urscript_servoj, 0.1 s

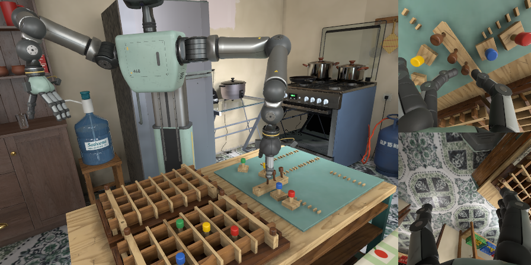R joints 133 45 -128 114 -73 24 63, 484 -268 349, 0 0 -100, 0 100 0, 126, tips 0 -75 145, 23 74 147, 0 74 147, -23 74 147. L joints 94 87 -122 99 -65 -2 -75, 345 548 89, -6 -3 -100, 100 7 -6, 25, tips 0 22 145, 23 -102 129, 0 -20 146, -23 -103 129. Torso joints 835. Base. Camera 1210 512 542, -92 -24 -32, -23 97 -6
servoj([2.3269, 0.7876, -2.2412, 1.9965, -1.2761, 0.4230, 1.0960]) # right
rq_move(0) # right
set_thumb([0.000, -0.075, 0.145]) # right
set_index([0.023, 0.074, 0.147]) # right
set_middle([0.000, 0.074, 0.147]) # right
set_ring([-0.023, 0.074, 0.147]) # right
servoj([1.6321, 1.5192, -2.1313, 1.7206, -1.1291, -0.0313, -1.3117]) # left
rq_move(205) # left
set_thumb([0.000, 0.022, 0.145]) # left
set_index([0.023, -0.102, 0.129]) # left
set_middle([0.000, -0.020, 0.146]) # left
set_ring([-0.023, -0.103, 0.129]) # left
set_torso([0.835])
set_base([0.000, 0.000, 0.0000])

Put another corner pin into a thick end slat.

servoj([1.6169, 1.5107, -2.1379, 1.7135, -1.1055, -0.0313, -1.3104]) # left
rq_move(204) # left
set_thumb([0.000, 0.023, 0.145]) # left
set_index([0.023, -0.102, 0.130]) # left
set_ring([-0.023, -0.102, 0.130]) # left
